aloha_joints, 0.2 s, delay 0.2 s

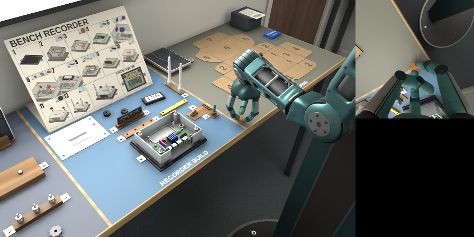R joints 103 4 92 -33 -71 -123, -59 -341 827, 0 0 -100, 91 41 0, 21, tips 0 29 108, 12 7 153, -11 6 152. Torso joints 773. Base. Camera 646 69 1486, -54 -54 -65, -71 70 1
[1.803, 0.063, 1.597, -0.570, -1.241, -2.155, 0.14, 0.000, 0.029, 0.108, 0.012, 0.007, 0.153, -0.011, 0.006, 0.152, 0.773, 0.000, 0.000, 0.000]

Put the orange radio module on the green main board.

[1.750, 0.079, 1.631, -0.594, -1.332, -2.107, 0.04, 0.000, 0.029, 0.107, 0.007, 0.004, 0.150, -0.005, 0.003, 0.149, 0.773, 0.000, 0.000, 0.000]
